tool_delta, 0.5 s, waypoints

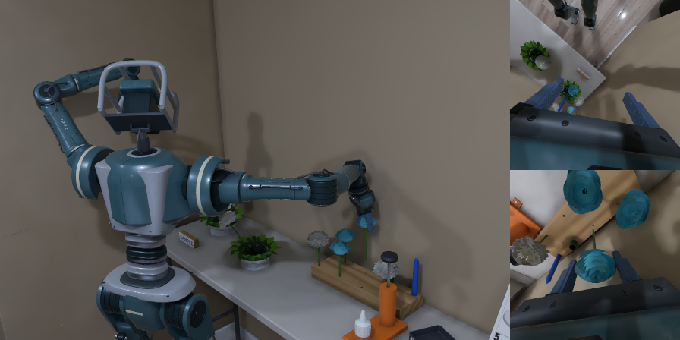R 345 795 1654, 22 97 4, -20 0 98, 63. L -462 462 1904, 0 100 0, -92 0 39, 110. Base. Camera 1037, -2 33 94, 100 5 0

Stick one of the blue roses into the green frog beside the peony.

R526532405499500484497 L500500500 B500500500
